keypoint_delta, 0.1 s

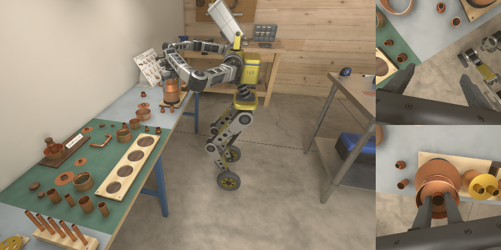R -142 501 1361, 0 100 0, -9 0 100, 24. L -107 479 1101, 0 100 0, 87 0 48, 86. Base. Camera 720, -1 57 82, 100 2 0

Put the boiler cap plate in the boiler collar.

R500513500499500515501500485 L500500500 B500500500
